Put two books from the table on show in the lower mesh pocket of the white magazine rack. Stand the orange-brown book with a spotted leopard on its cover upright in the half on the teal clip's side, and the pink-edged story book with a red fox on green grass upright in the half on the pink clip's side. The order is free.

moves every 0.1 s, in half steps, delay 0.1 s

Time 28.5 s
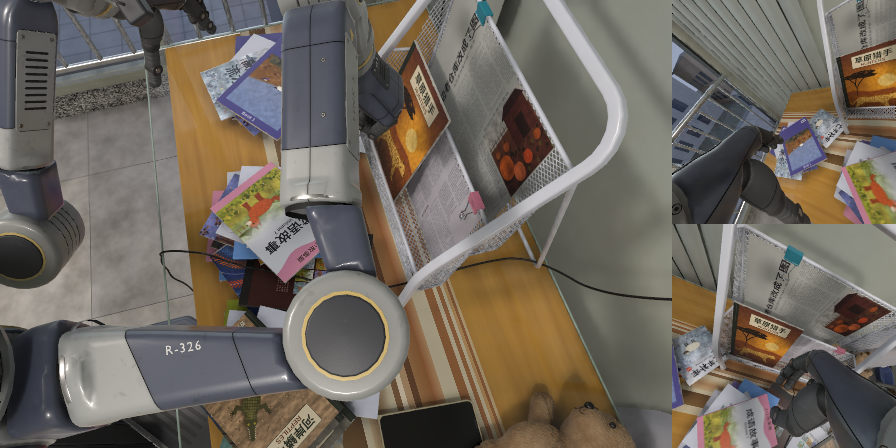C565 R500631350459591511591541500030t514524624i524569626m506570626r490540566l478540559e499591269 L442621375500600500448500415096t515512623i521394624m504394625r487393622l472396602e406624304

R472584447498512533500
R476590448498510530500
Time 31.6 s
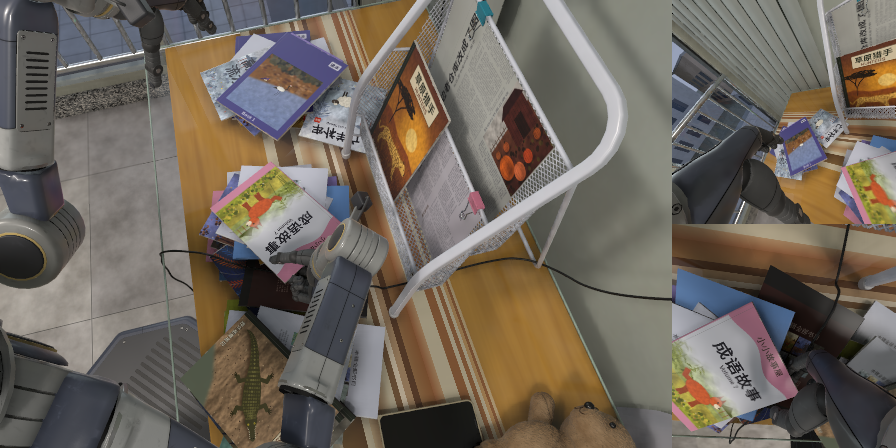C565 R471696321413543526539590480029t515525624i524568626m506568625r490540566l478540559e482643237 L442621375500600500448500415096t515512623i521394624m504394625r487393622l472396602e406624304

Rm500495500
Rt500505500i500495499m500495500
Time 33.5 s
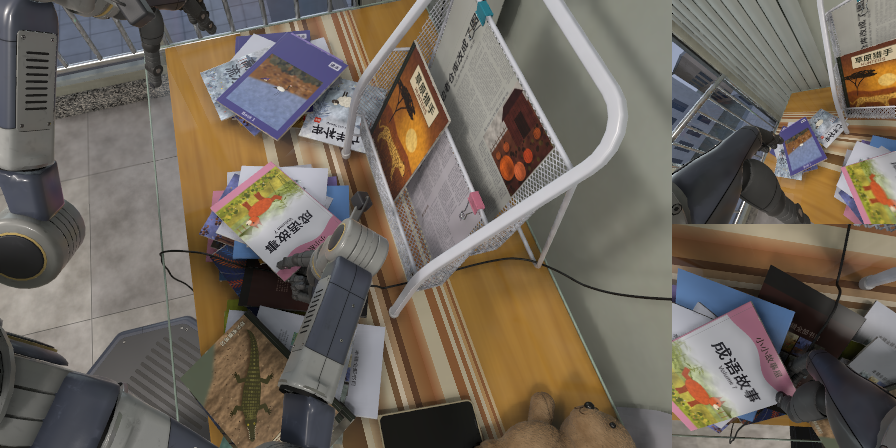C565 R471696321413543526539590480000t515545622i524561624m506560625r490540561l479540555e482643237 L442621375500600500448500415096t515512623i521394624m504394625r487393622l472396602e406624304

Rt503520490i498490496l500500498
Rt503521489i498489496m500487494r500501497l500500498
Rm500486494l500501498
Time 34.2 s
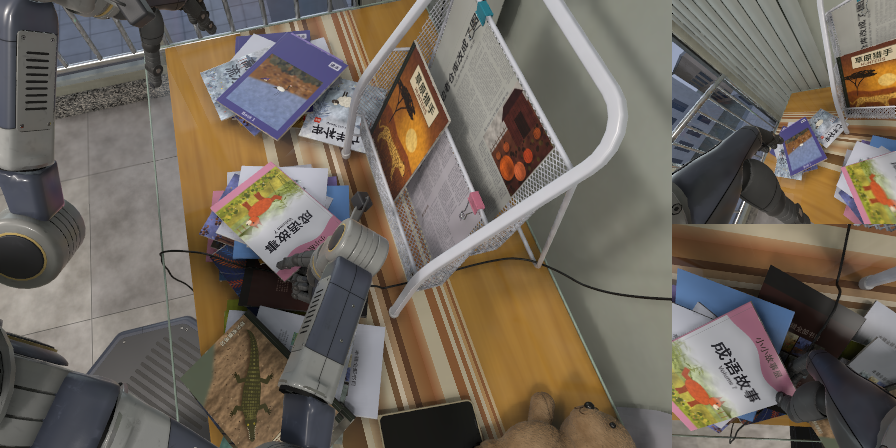C565 R471696321413543526539590480000t515545622i523560624m507560625r490542557l478541551e482643237 L442621375500600500448500415096t515512623i521394624m504394625r487393622l472396602e406624304

R498498499t504524487i499487495m499485492r500501499
R494486501500498497500t504525486r500501499
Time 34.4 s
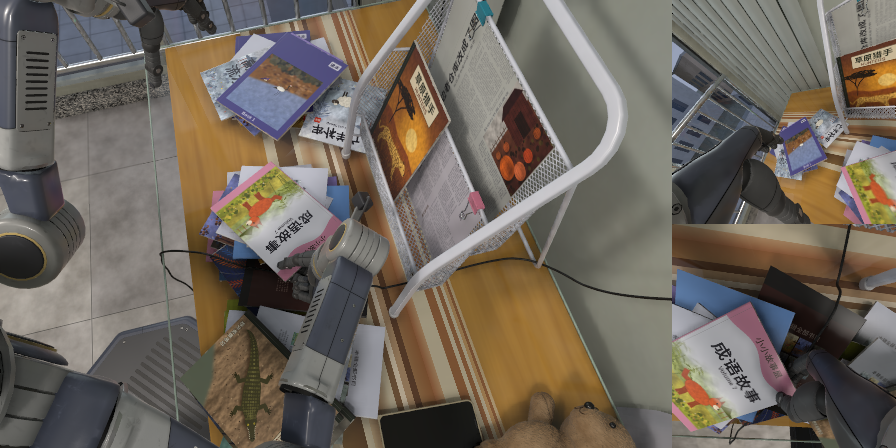C565 R471696321413543526539590480000t515545622i523560624m507560625r490542557l478541551e482643237 L442621375500600500448500415096t515512623i521394624m504394625r487393622l472396602e406624304

R491464506500496490500t504526486i498487495m499484492
R487440511502492484500e524470505
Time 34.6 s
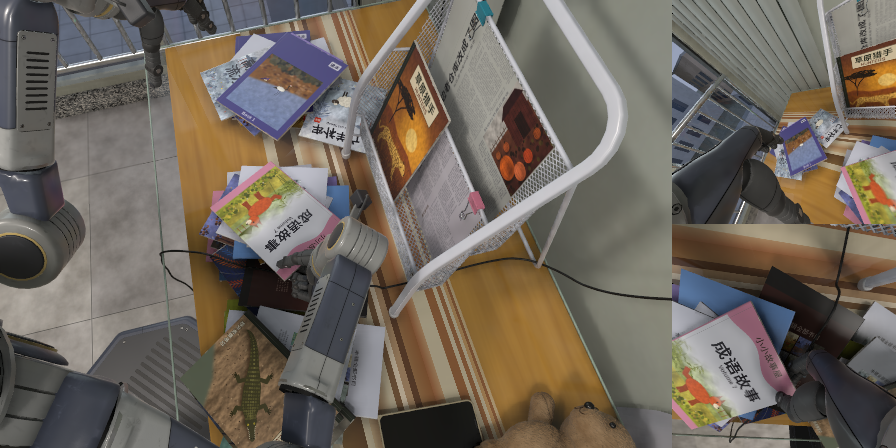C565 R470694321414544525540589481000t516546622i524560624m507560625r490542556l478541551e482643237 L443621375500600500448500415096t515512623i521394624m504394625r487393622l472396602e406624304

R482422514501488478500
R481410516502488474500
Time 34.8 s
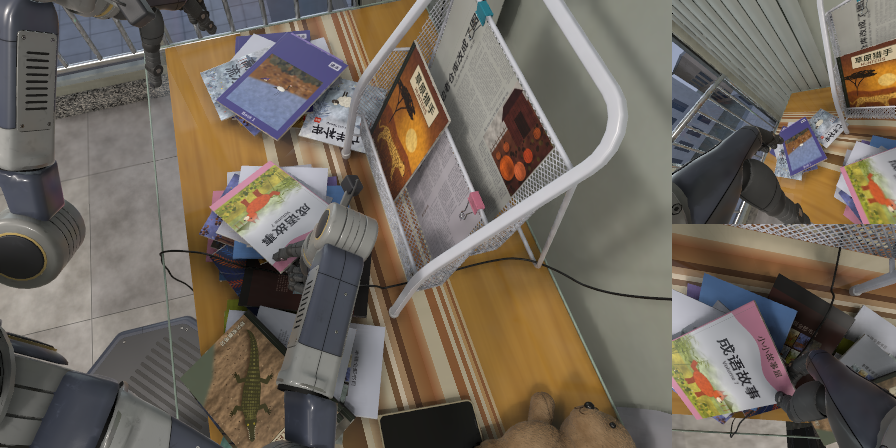C565 R469685323417552521550585483000t517545622i523561624m508558624r490543556l478541551e486638238 L442621375500600500448500415096t515512623i521394624m504394625r487393622l472396602e406624304

R484404515502488474500
R493404512500486473500t501526486m497488494e539440531
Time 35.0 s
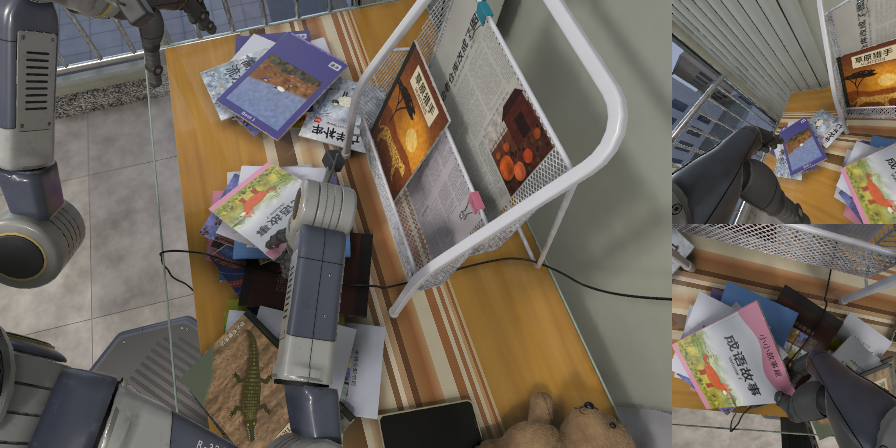C565 R468677324421559519557581485000t517545622i523561625m508557624r490543556l478541551e488635239 L442621375500600500448500415096t515512623i521394624m504394625r487393622l472396602e406624304

R506404509501484471500e538430536
R521404505500484470500i499485494m498490495e538412526
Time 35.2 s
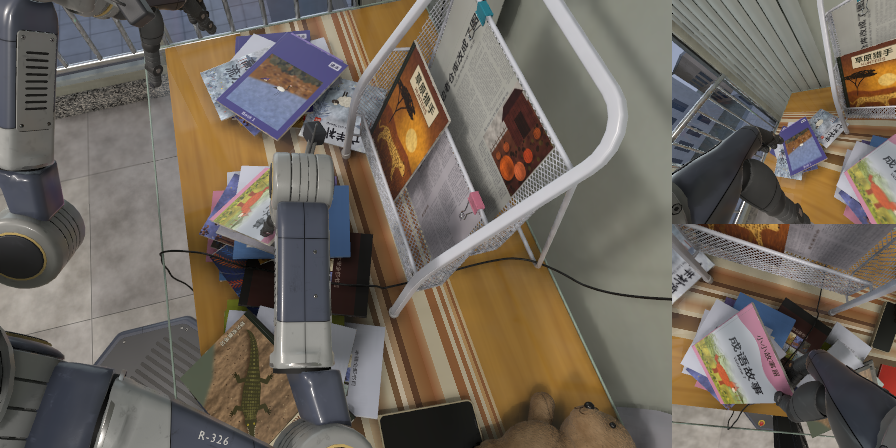C565 R469665325429569513569572490000t517545623i522561625m506556623r490543556l478541551e495625245 L442621375500600500448500415096t515512623i521394624m504394625r487393622l472396602e406624304

R533404502500484470500e535388520
R543406499498484469500e526374509
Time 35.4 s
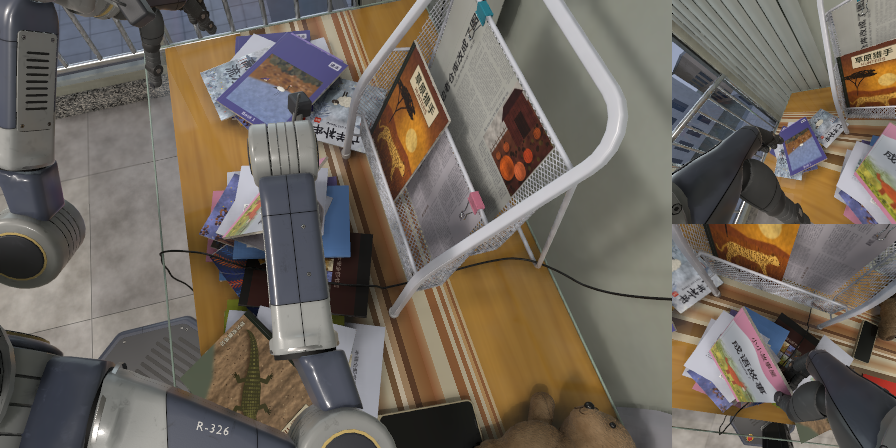C565 R472657326435576510575565493000t518545623i523561625m505555623r490543556l478541551e497619246 L442621375500600500448500415096t515512623i521394624m504394625r487393622l472396602e406624304

R547406497499486467500t499527485m500492496e512384507
R550406497499486467500e500384500
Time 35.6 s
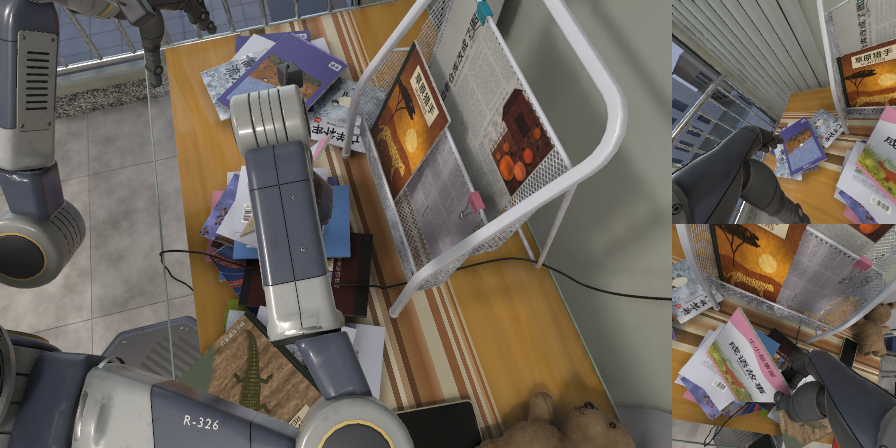C565 R479644325448585505585553498000t518544623i524561625m506556623r490543556l478541551e500599248 L442621375500600500448500415096t515512623i521394624m504394625r487393622l472396602e406624304

R550408497498484469500e493400500
R551412498498484469500e495452506
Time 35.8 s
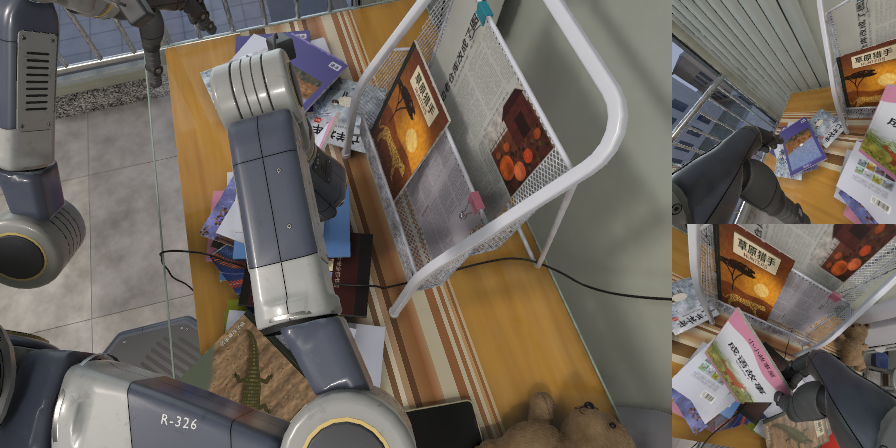C565 R484637325456590502590544501000t518545623i524561625m506556623r490543556l478541551e500592248 L442621375500600500448500415096t515512623i521394624m504394625r487393622l472396602e406624304

R554422497496484468500e501496516
R561436498495484469500t498527485e502506514
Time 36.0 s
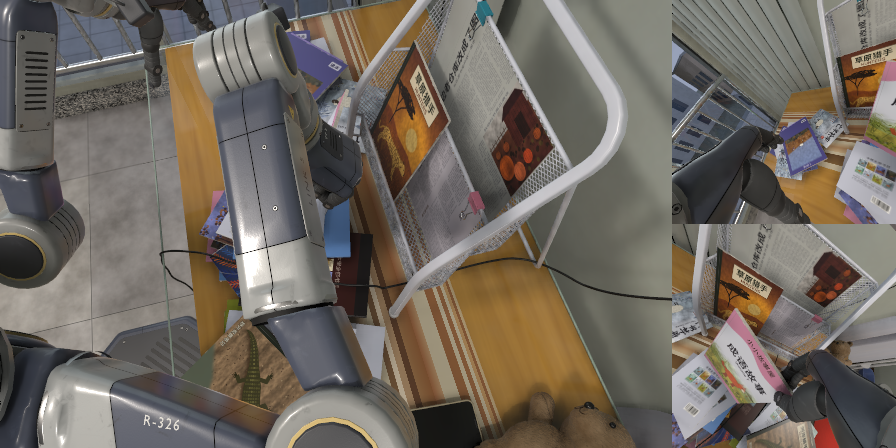C565 R492626324470595497595530508000t518545623i524561625m506556623r490543556l478541551e499586249 L442621375500600500448500415096t515512623i521394624m504394625r487393622l472396602e406624304

R566454499491482471500e502504511
R571470498489482472500e501504508
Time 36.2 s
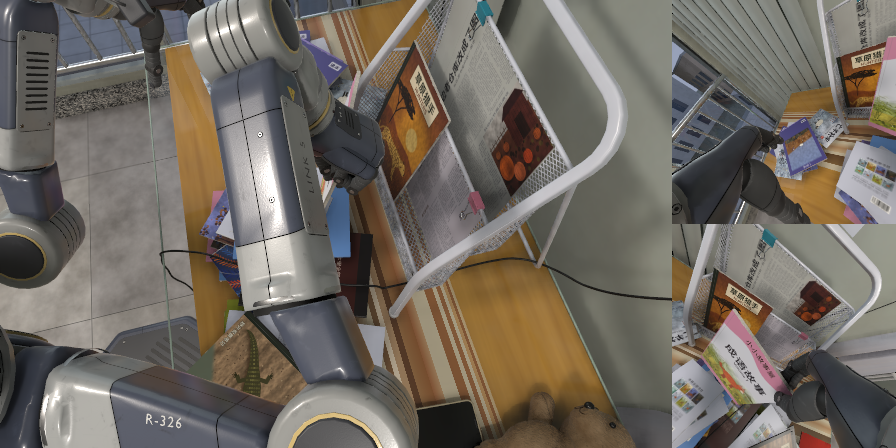C565 R498622324478597494597523512000t517545623i524561624m506556623r490543556l478541551e500586250 L442621375500600500448500415096t515512623i521394624m504394625r487393622l472396602e406624304

R576484498487480473500e500502503
R577490500487480473500
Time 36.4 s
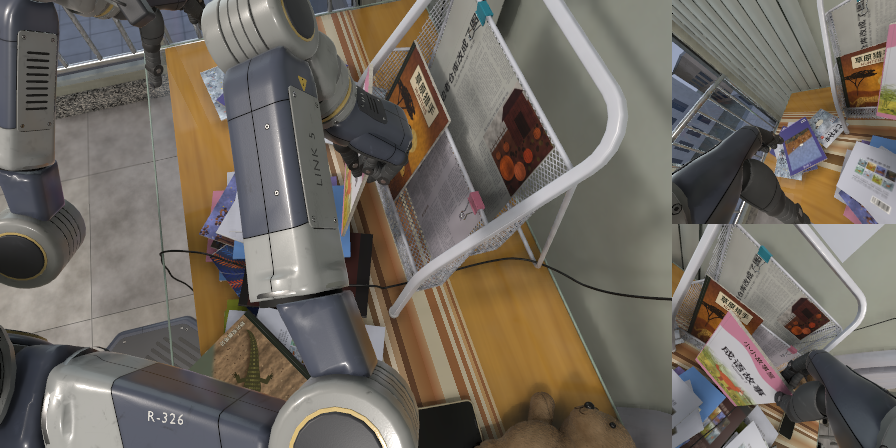C565 R507619324488599487597514518000t517545623i524561624m506557623r490543556l478541551e500586251 L442621375500600500448500415096t515512623i521394624m504394625r487393622l472396602e406624304

R576492498487482473500
R567492500488484476500e501504496
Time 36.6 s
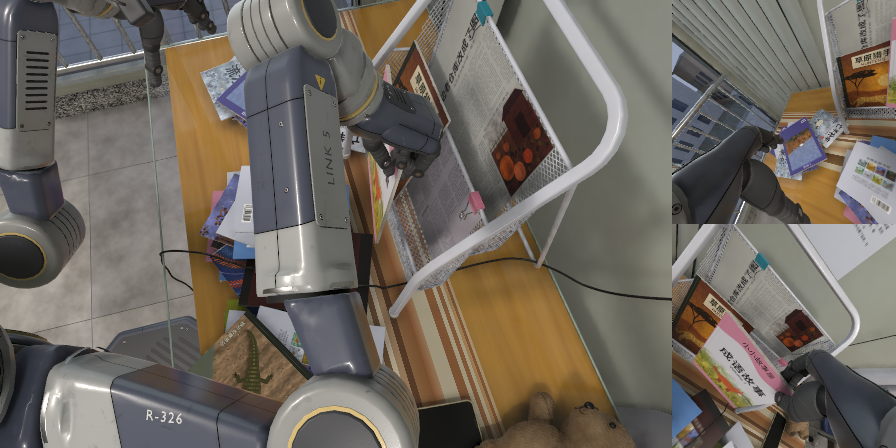C565 R516618323499598481597506525000t517545623i524560624m506557623r490543556l478541551e500586250 L442621375500600500448500415096t515512623i521394624m504394625r487393622l472396602e406624304

R556494499490486480500t498526485m499490496e502510501
R537498500493490485500
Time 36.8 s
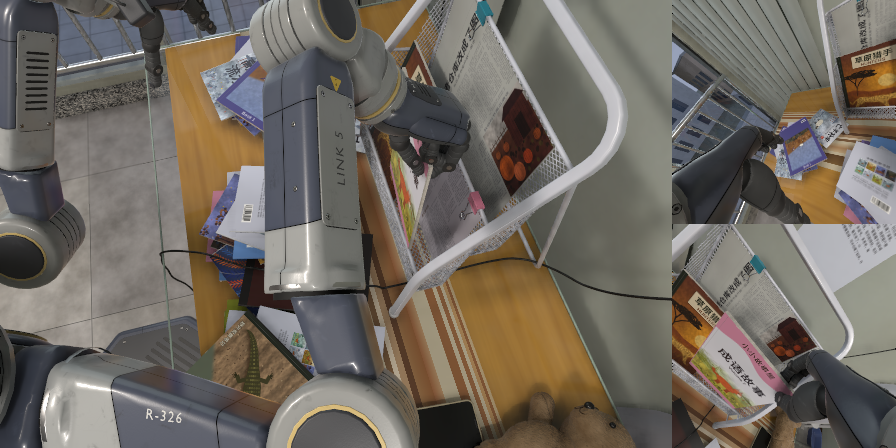C565 R524618323508597477595499531000t516545623i524560624m506558623r490543556l478541551e500585250 L442621375500600500448500415096t515512623i521394624m504394625r487393622l472396602e406624304

R516498499
hold
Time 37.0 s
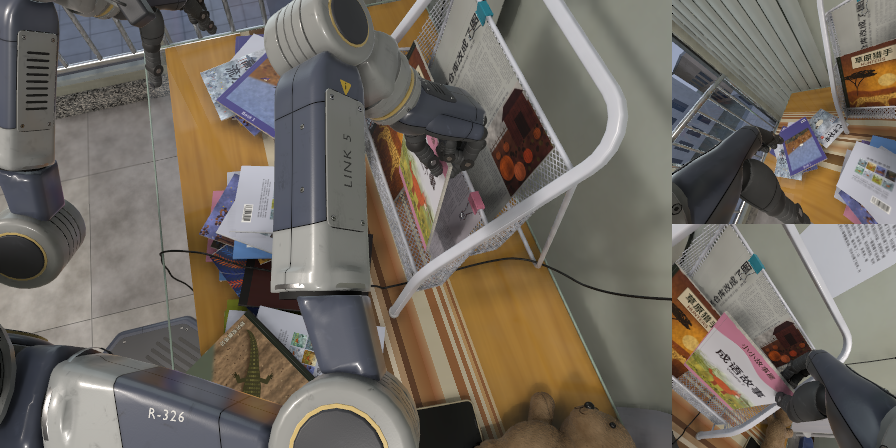C565 R528618323513596475594496534000t515545622i524560624m506558624r490543556l478541551e500586250 L443621375500600500448500415096t515512623i521394624m504394625r487393622l472396602e406624304

R496496499
hold
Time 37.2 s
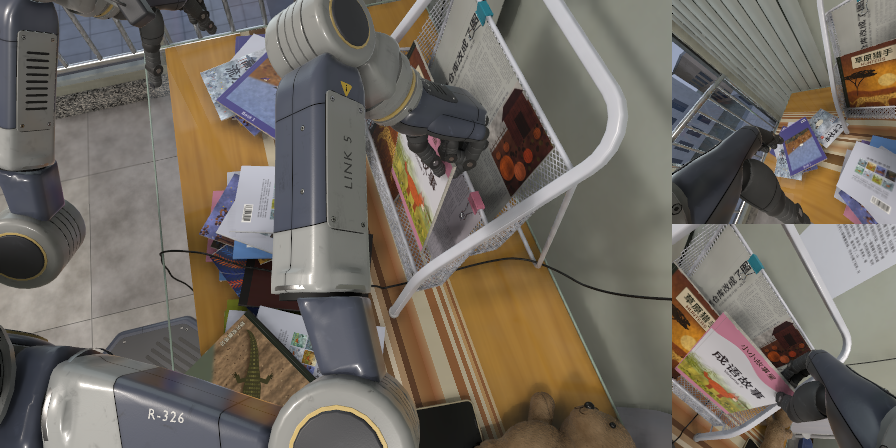C565 R528618323514596475594495534000t515545622i524560624m506559624r490543556l478541551e500586250 L442621375500600500448500415096t515512623i521394624m504394625r487393622l472396602e406624304

hold
R502502491503500500500
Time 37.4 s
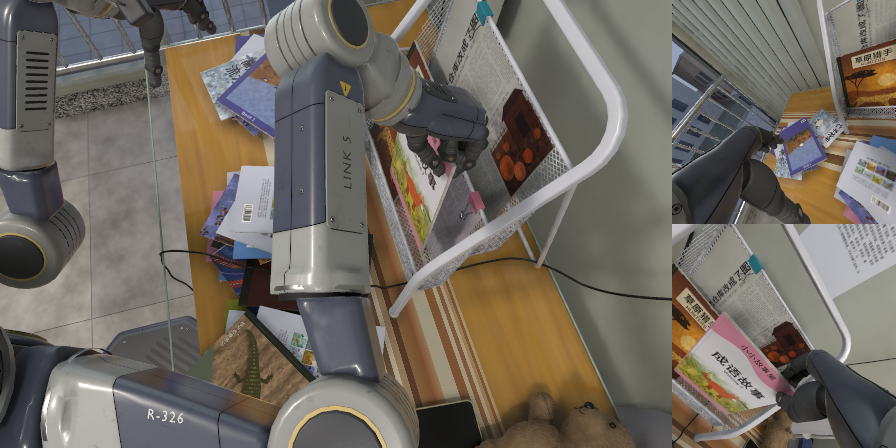C565 R528618323514596475594495534000t515545622i524560624m506559624r490543556l478541551e500586250 L442621375500600500448500415096t515512623i521394624m504394625r487393622l472396602e406624304

R509506482504500501500
R513510472506502502500
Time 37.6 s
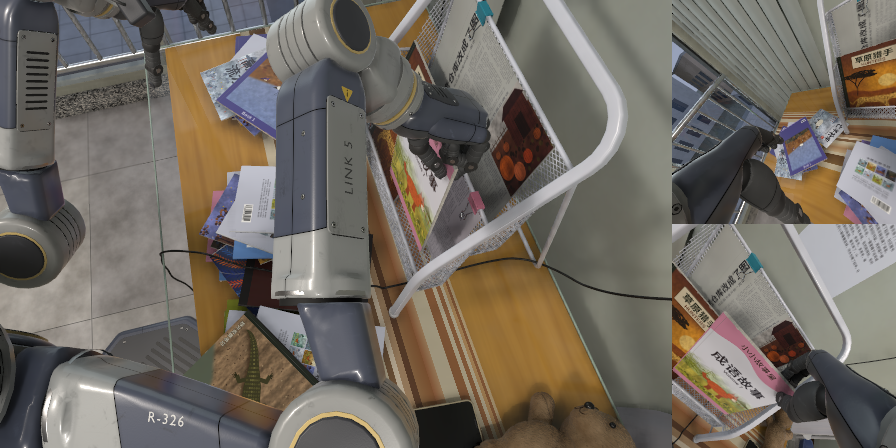C565 R529619321513596476594495533000t515545622i524560624m506559624r490543556l478541551e499587247 L442621375500600500448500415096t515512623i521394624m504394625r487393622l472396602e406624304

R514512471506502502500
R515518473506500502500
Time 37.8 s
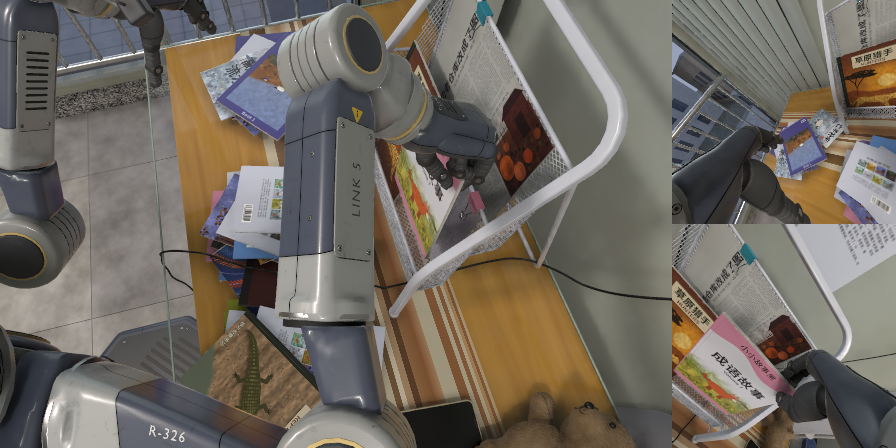C565 R531620319513597478594495533000t515545622i524560624m506559624r490543556l478541551e499588245 L442621375500600500448500415096t515512623i521394624m504394625r487393622l472396602e406624304

R513526479504500501500t499525486m500487494
R505534489503500500500e497518483
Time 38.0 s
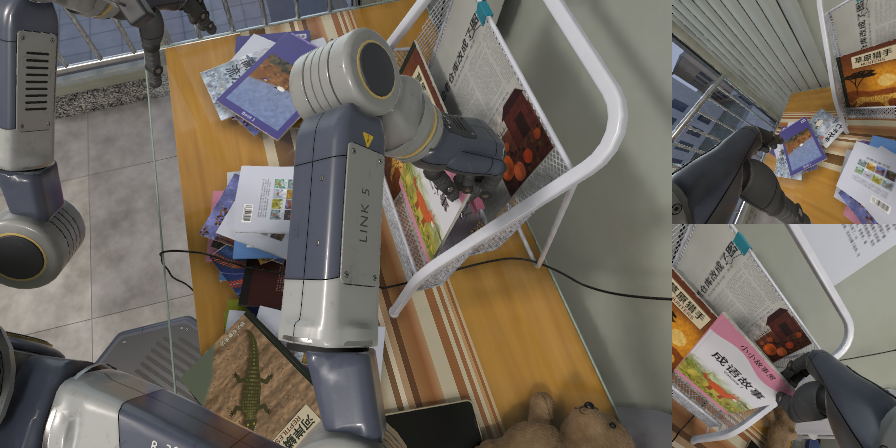C565 R533623316512597480594495533000t515545622i524560624m506559624r490543556l478541551e499592240 L442621375500600500448500415096t515512623i521394624m504394625r487393622l472396602e406624304

R501540496502500501500
R492544497
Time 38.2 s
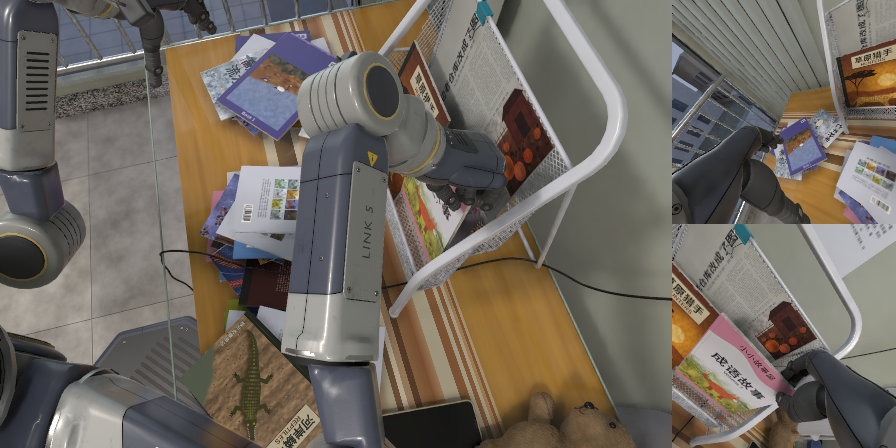C565 R533627315512597480594495533000t515545622i524560624m506559624r490543556l478541551e499593240 L442621375500600500448500415096t515512623i521394624m504394625r487393622l472396602e406624304

R485544497502498501500
R484542495
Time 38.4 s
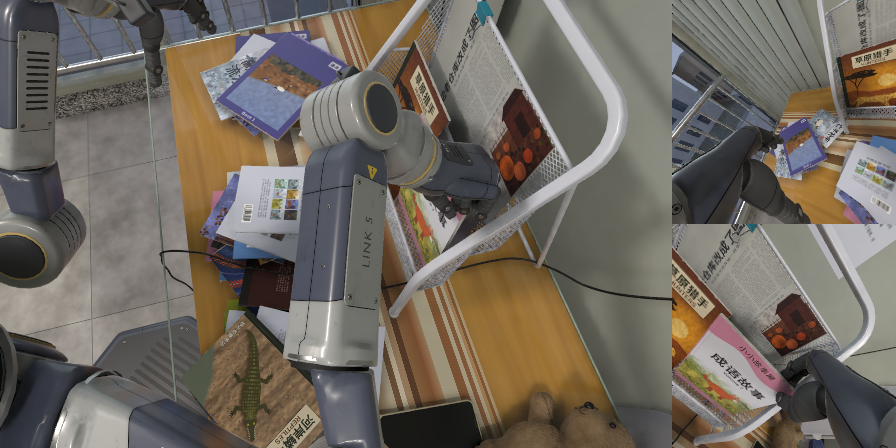C565 R533632315511597480594496533000t515545622i524560624m507559624r490543556l478541551e499596239 L442621375500600500448500415096t515512623i521394624m504394625r487393622l472396602e406624304

R484538495500498503500
R487530498
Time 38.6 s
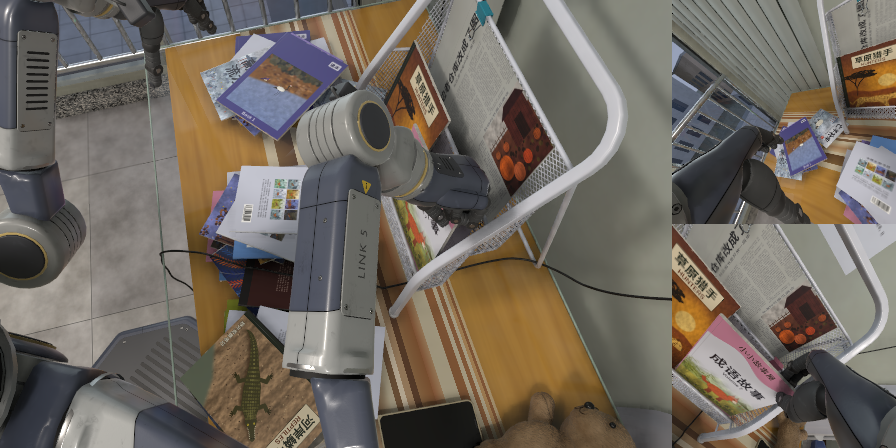C565 R531638315510598480594497534000t515545622i524560624m507559624r490543556l478541551e498600237 L442621375500600500448500415096t515512623i521394624m504394625r487393622l472396602e406624304

R494522498e498508499
R496516499e500502497
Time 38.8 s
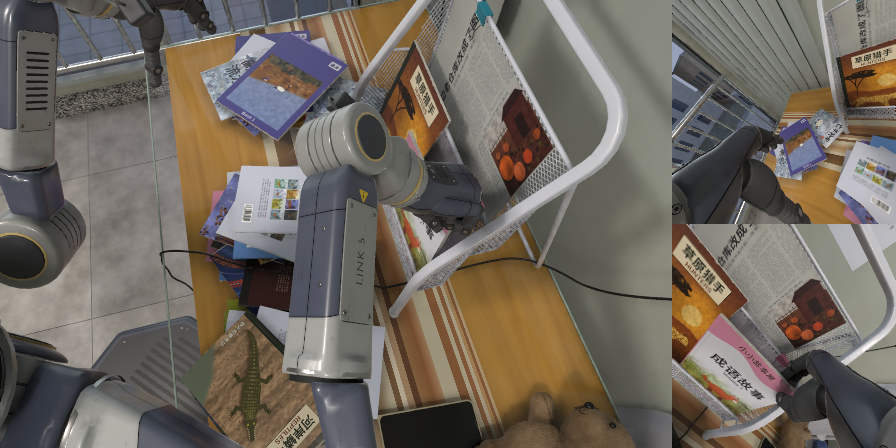C565 R530640315510598480594497534000t515545622i524560624m507559624r490543556l478541551e498601237 L442621375500600500448500415096t515512623i521394624m504394625r487393622l472396602e406624304

R496512499
hold
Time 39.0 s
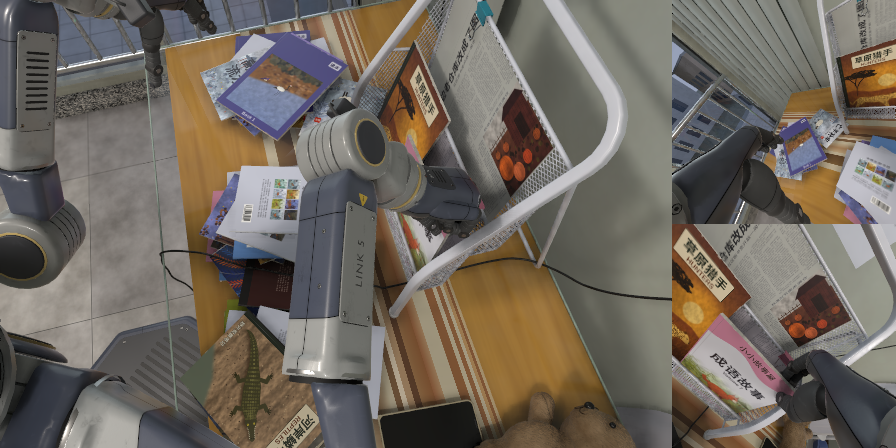C565 R530643315510598480594497534000t515545622i524560624m507559624r490543556l478541551e498601237 L442622375500600500448500415096t515512623i521394624m504394625r487393622l472396602e406624304

R496500499499500502500
hold
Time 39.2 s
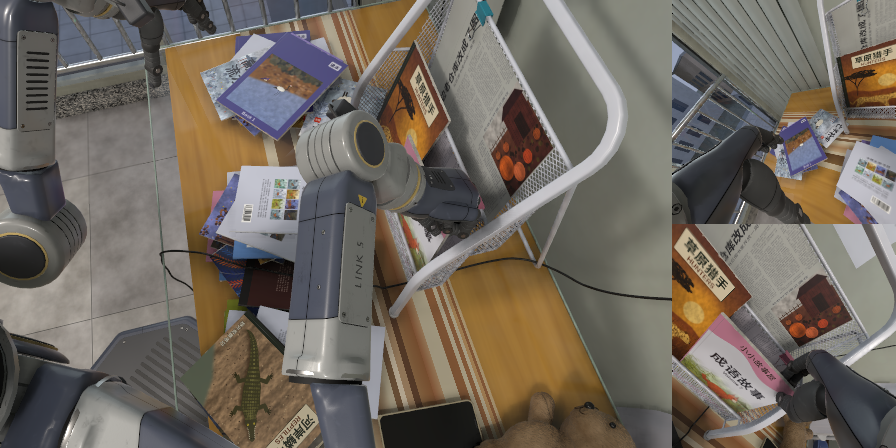C565 R530643315510598480594497534000t515545622i524560624m507559624r490543556l478541551e498601237 L442621375500600500448500415096t515512623i521394624m504394625r487393622l472396602e406624304

R498500499
R498502499t499519491i498489496m499491496
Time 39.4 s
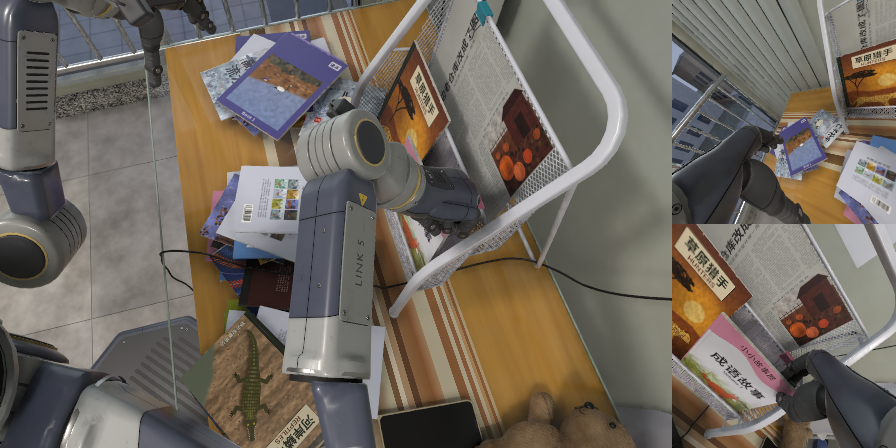C565 R530643315510597480594497534000t515545622i524560624m507559624r490543556l478541551e498601237 L442621375500600500448500415096t515512623i521394624m504394625r487393622l472396602e406624304

Rt500507498i499496499m500497499
Rt500499500i500501500m500501500
Rt500498500i500502500m500502500
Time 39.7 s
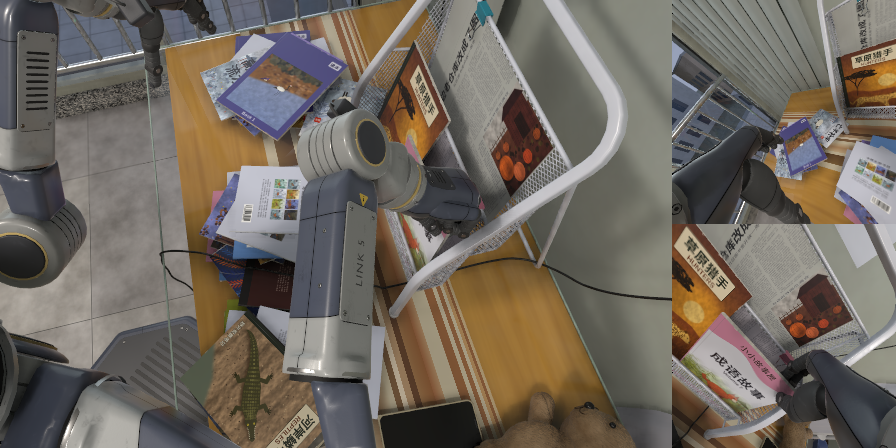C565 R530643315510597480594497534000t515545623i524560624m506560624r490543556l478541551e498601237 L442621375500600500448500415096t515512623i521394624m504394625r487393622l472396602e406624304

Rt500497500i500503500m500503500
Rt500496500i500504500m500504500
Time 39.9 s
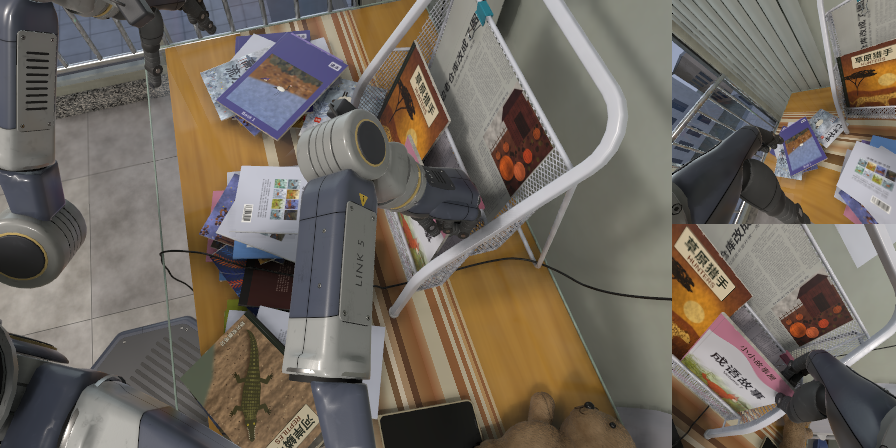C565 R530643315510597480594498534003t515543623i524561625m507561625r490543556l478541551e498602237 L442621375500600500448500415096t515512623i521394624m504394625r487393622l472396602e406624304

Rt500489500i500506500m500505500r500500503l500499501
Rt500489501i500503500m500502500r500499504l501498505
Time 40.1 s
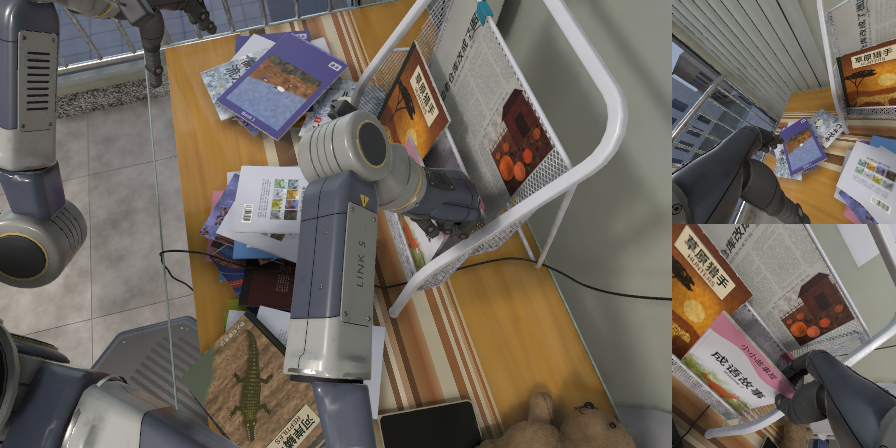C565 R530643315510598480594498534007t515542623i524563624m507563624r490543556l478541551e498602237 L443621375500600500448500415096t515512623i521394624m504394625r487393622l472396602e406624304

Ri500500501m500500501r500498507l500499504
Rt500495501i500497501r500499504l500499503
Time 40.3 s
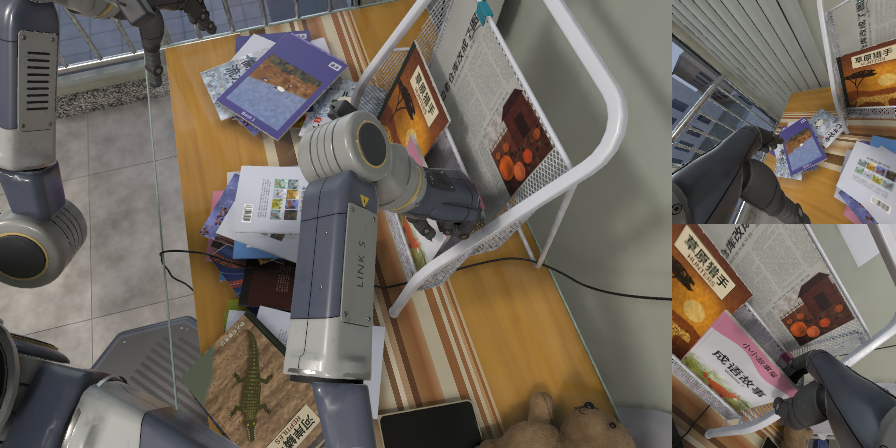C565 R530643315510598480594498534017t515534623i524567624m507566625r490542558l478540553e498602237 L442621375500600500448500415096t515512623i521394624m504394625r487393622l472396602e406624304

R497496500r500500504l500500502
R500488503r500500502
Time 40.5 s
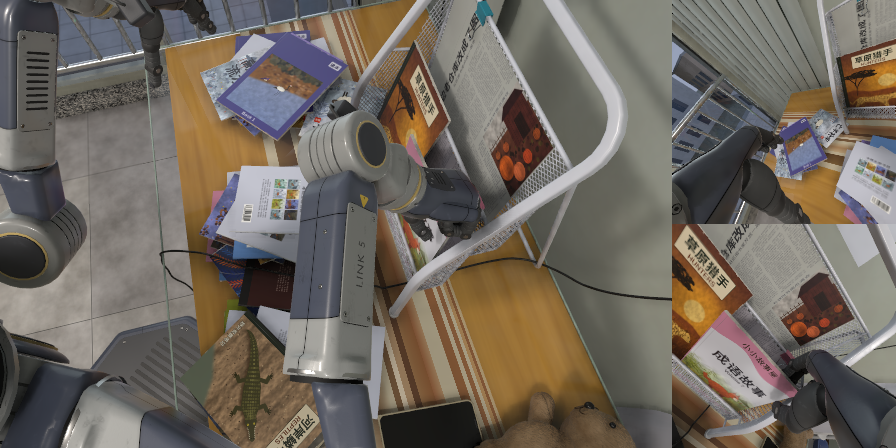C565 R530643315510598480594498534019t515531624i524566625m507565625r490541562l478540555e498602237 L442621375500600500448500415096t515512623i521394624m504394625r487393622l472396602e406624304

R504480505r500500502l500500502
R505474506r500500502
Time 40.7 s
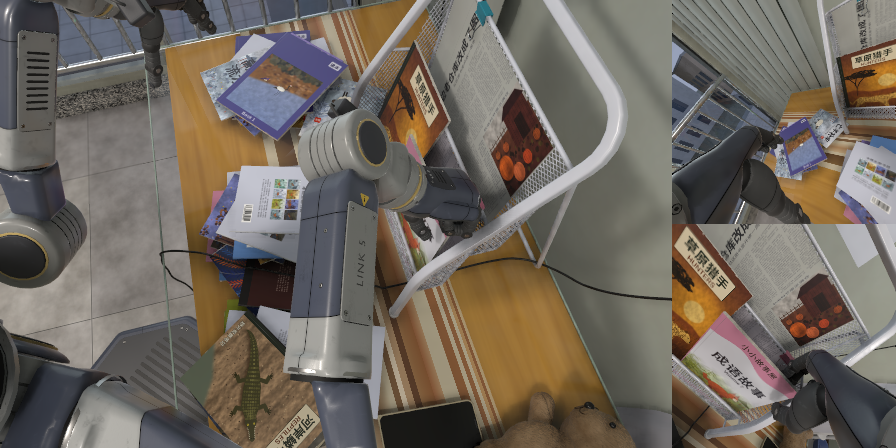C565 R531642315510598480594498534020t515530624i524564625m507565625r490541564l478540556e498601237 L442621375500600500448500415096t515512623i521394624m504394625r487393622l472396602e406624304

R507468508r500500502l500500502
R503462510
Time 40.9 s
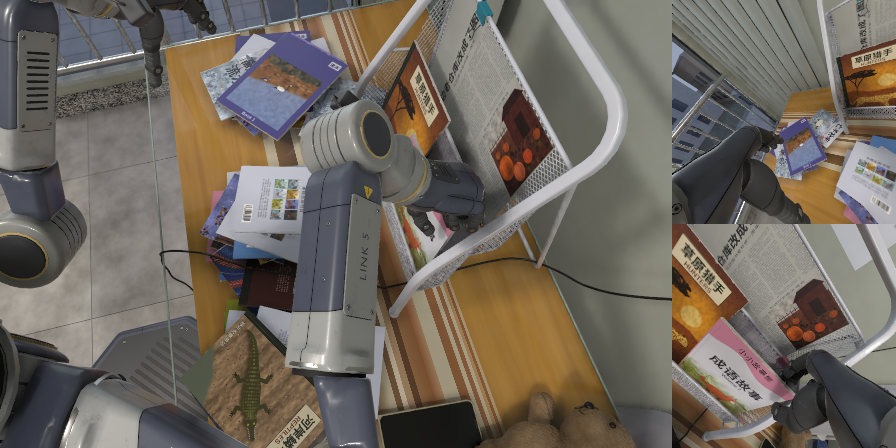C565 R532639316510598480594498534020t515530624i524564625m507564625r490541565l478540558e499599239 L442621375500600500448500415096t515512623i521394624m504394625r487393622l472396602e406624304

R494456508t500495501i500505500m500504500r500499501
R476456502t500487501i500513500m500513500l501500501e501474508
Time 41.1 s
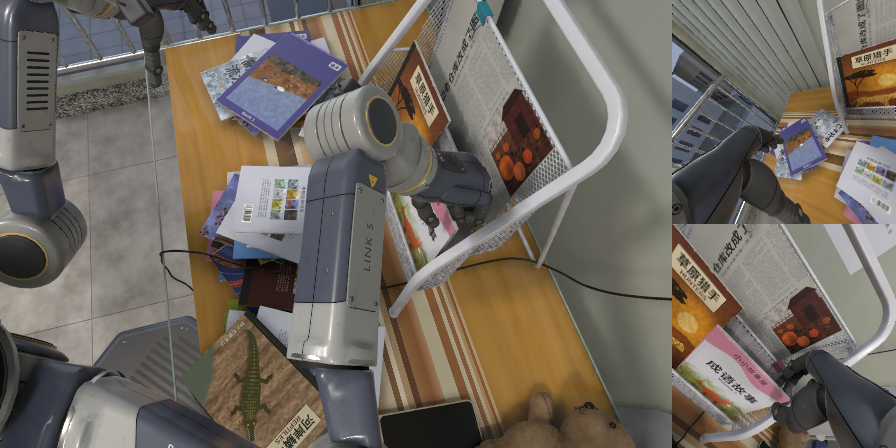C565 R532635317510598480594498534020t515530624i524564625m507565625r490541566l478540559e499597240 L442621375500600500448500415096t515512623i521394624m504394625r487393622l472396602e406624304

R458458496t500485500i500515500m500514500e500474500
R438462489e499480502
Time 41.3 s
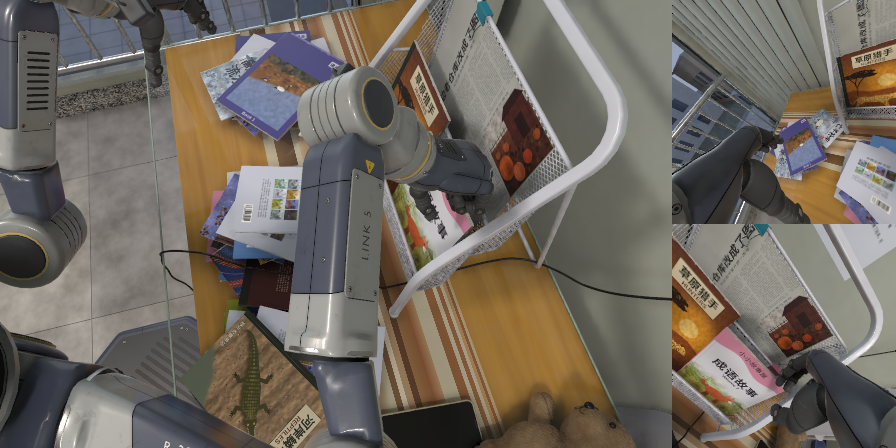C565 R530631317510598480594498534029t515525625i524569626m507569626r490540566l478540559e499596240 L443621375500600500448500415096t515512623i521394624m504394625r487393622l472396602e406624304

R425470484e498482496
R419476482i500501500e494456488
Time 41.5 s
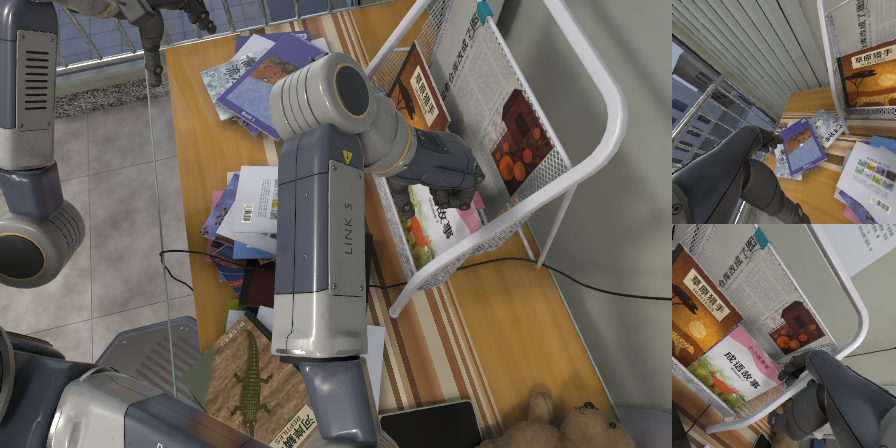C565 R522626316510598480594497534049t515515624i524579626m507579626r490540566l479540559e499592240 L442621375500600500448500415096t515512623i521394624m504394625r487393622l472396602e406624304

R418480480e491442486
R427486481e494464495
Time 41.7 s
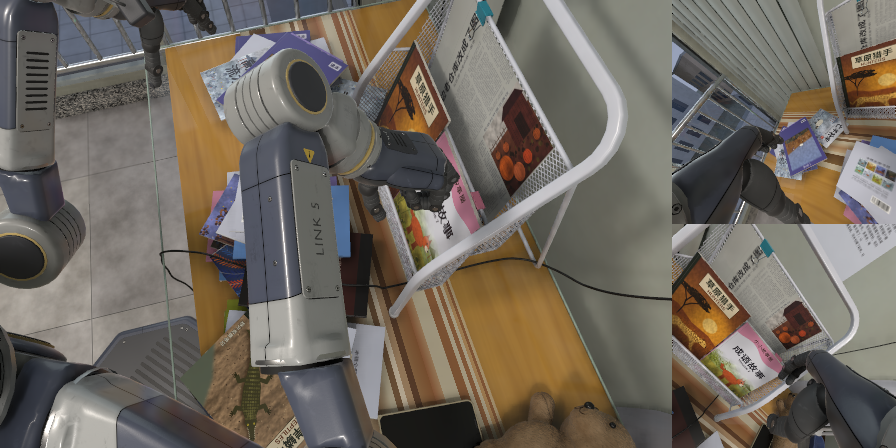C565 R515624315510598480594497534050t515514624i524580626m507579626r490540566l479540559e498589239 L442621375500600500448500415096t515512623i521394624m504394625r487393622l472396602e406624304

R442490485e498486503
R466494492
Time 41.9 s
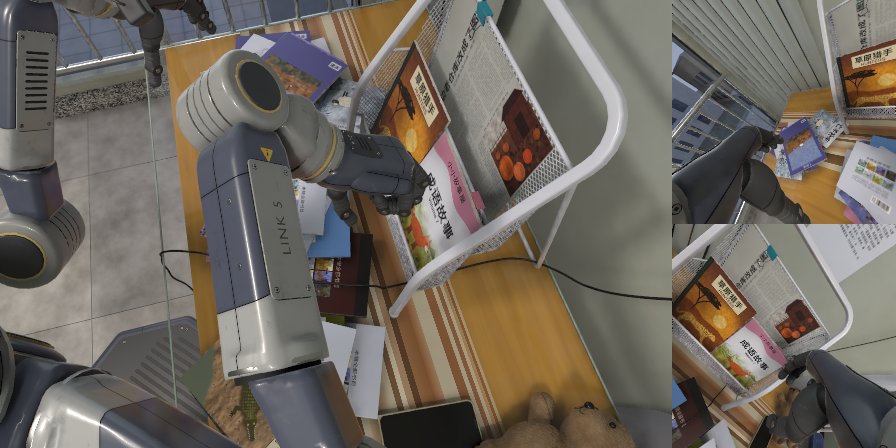C565 R506623312510598480594497534050t515514624i524579626m507579626r490540566l479540559e497584238 L442621375500600500448500415096t515512623i521394624m504394625r487393622l472396602e406624304

hold
hold
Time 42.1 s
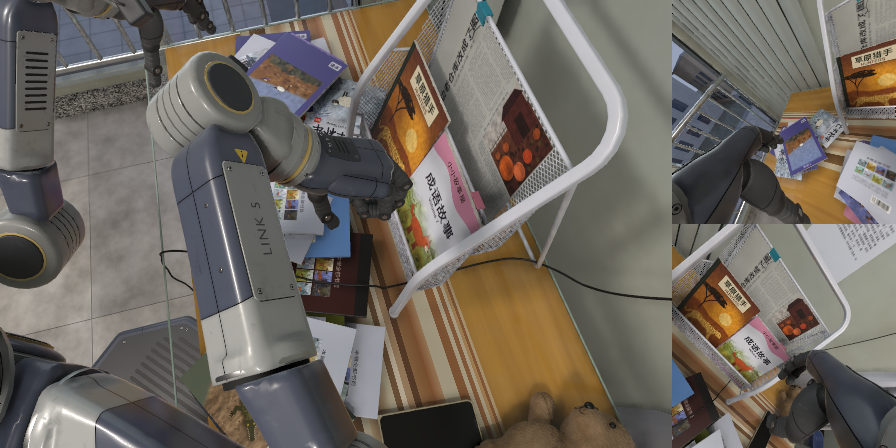C565 R503622312510598480594497534050t515514624i524579626m507579626r490540566l479540559e497584238 L442621375500600500448500415096t515512623i521394624m504394625r487393622l472396602e406624304

hold
hold
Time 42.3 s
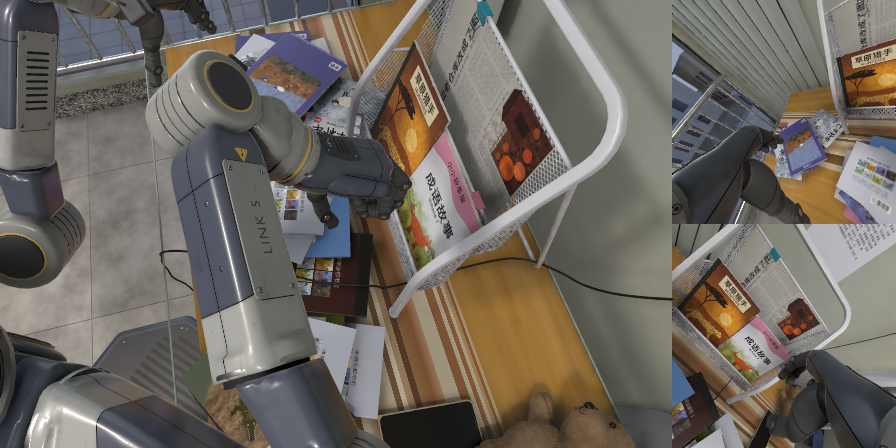C565 R504622312510598480594497534050t515514624i524579626m507579626r490540566l479540559e497583239 L443621375500600500448500415096t515512623i521394624m504394625r487393622l472396602e406624304

hold
hold
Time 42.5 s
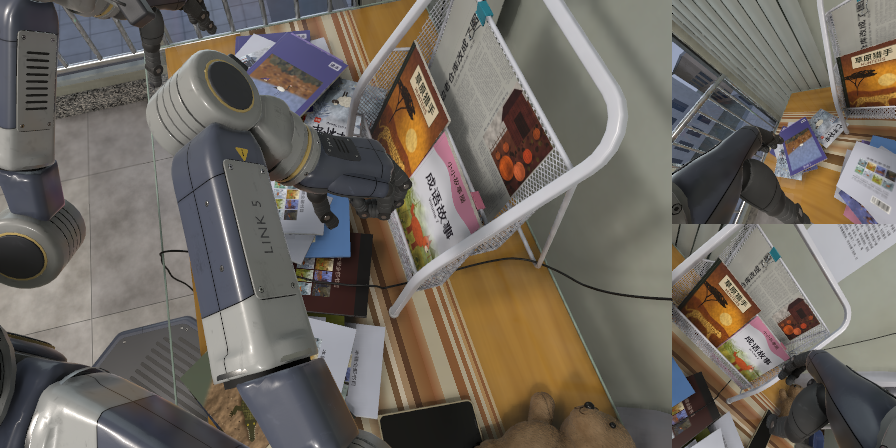C565 R503622312510598480594498534050t515514624i524579626m507579626r490540566l479540559e497583239 L442621375500600500448500415096t515512623i521394624m504394625r487393622l472396602e406624304

hold
hold
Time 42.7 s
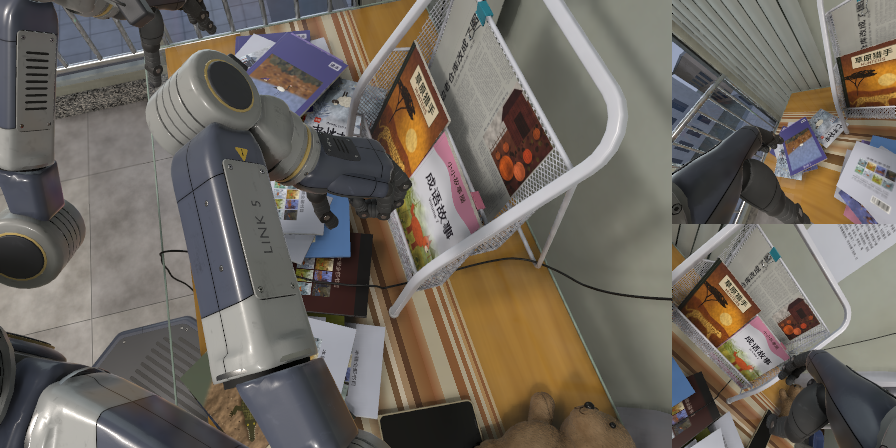C565 R503622312510598480594498534050t515514624i524579626m507579626r490540566l479540559e497583239 L442621375500600500448500415096t515512623i521394624m504394625r487393622l472396602e406624304

hold
hold
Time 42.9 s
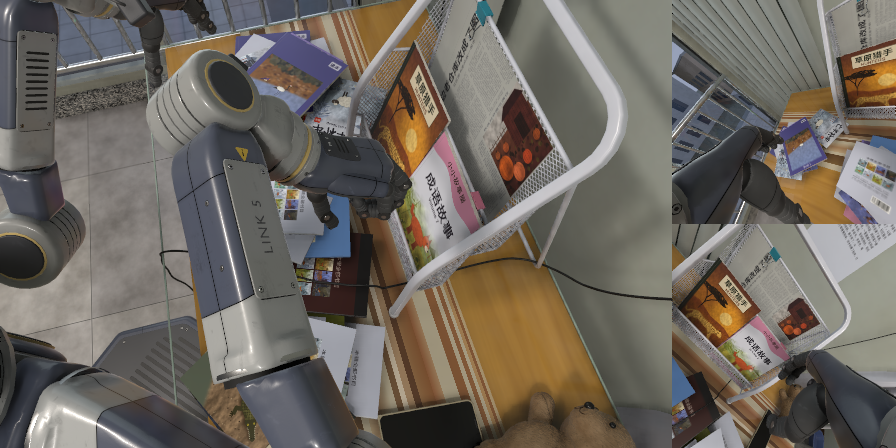C565 R504622312510598480594498534050t515514624i524579626m507579626r490540566l479540559e497583239 L442621375500600500448500415096t515512623i521394624m504394625r487393622l472396602e406624304

hold
hold
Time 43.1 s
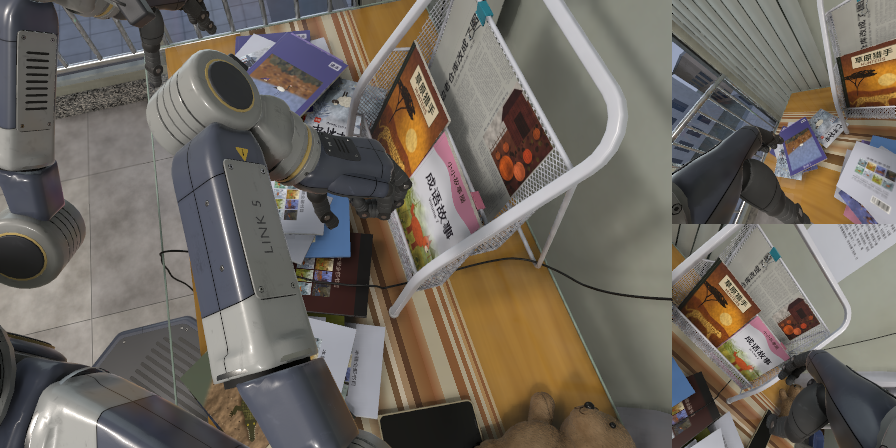C565 R504622312510598480594498534050t515514624i524579626m507579626r490540566l479540559e497583239 L442621375500600500448500415096t515512623i521394624m504394625r487393622l472396602e406624304

done
